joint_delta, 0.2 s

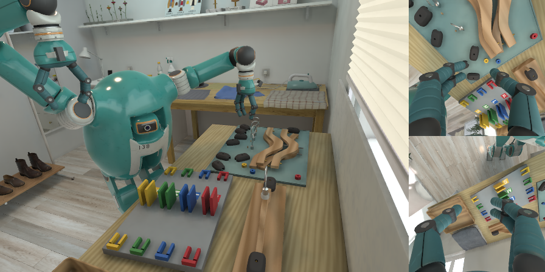R joints 43 147 4 106 -30 99 115, 302 -319 415, 0 0 -100, 0 100 0, 52, tips 0 -36 145, 12 32 146, -12 32 146. L joints 110 92 -70 117 -71 95 34, 422 296 222, 1 0 -100, 95 -31 1, 44, tips 0 33 146, 12 -28 147, -12 -28 147. Torso joints 423. Base. Camera 1004 -513 563, -66 63 -40, 71 70 -7

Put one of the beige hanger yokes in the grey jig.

R500501500500500500500507t500498501i500505501m500505501 L467553490497486478553499t500498500i500499500m500499500 B500500500
